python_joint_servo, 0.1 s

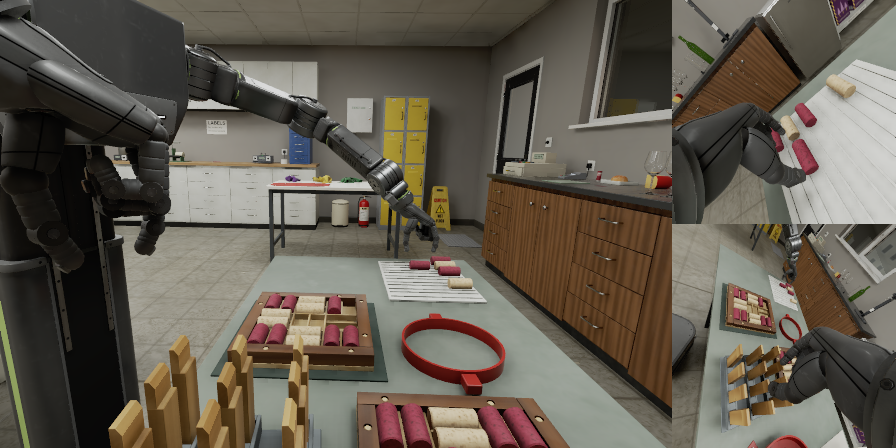R joints 86 79 -93 106 116 -57 -52, 452 -299 243, 0 0 -100, 34 94 0, 15, tips 12 20 104, 13 60 105, 5 36 62, -9 34 55, -18 32 50. L joints 68 60 -101 79 44 -35 69, 572 418 64, 0 -1 -100, -95 -32 0, 36, tips 12 -6 105, 13 -72 106, 5 -37 62, -8 -34 55, -18 -33 50. Torso joints 785. Base. Camera 652 -443 301, -33 92 -21, 94 34 2
right.servo_j([1.496, 1.373, -1.628, 1.858, 2.021, -0.995, -0.911])
right.gripper.move(0.015)
right.move_thumb(0.012, 0.020, 0.104)
right.move_index(0.013, 0.060, 0.105)
right.move_middle(0.005, 0.036, 0.062)
right.move_ring(-0.009, 0.034, 0.055)
right.move_little(-0.018, 0.032, 0.050)
left.servo_j([1.195, 1.056, -1.764, 1.377, 0.764, -0.617, 1.201])
left.gripper.move(0.036)
left.move_thumb(0.012, -0.006, 0.105)
left.move_index(0.013, -0.072, 0.106)
left.move_middle(0.005, -0.037, 0.062)
left.move_ring(-0.008, -0.034, 0.055)
left.move_little(-0.018, -0.033, 0.050)
torso.move(0.785)
base.move(0.000, 0.000, 0.000)

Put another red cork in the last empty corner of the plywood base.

right.move_thumb(0.013, 0.020, 0.104)
right.move_little(-0.017, 0.033, 0.049)
left.servo_j([1.188, 1.051, -1.764, 1.368, 0.756, -0.611, 1.205])
left.gripper.move(0.037)
left.move_thumb(0.012, -0.005, 0.105)
left.move_index(0.013, -0.073, 0.106)
left.move_little(-0.018, -0.033, 0.049)
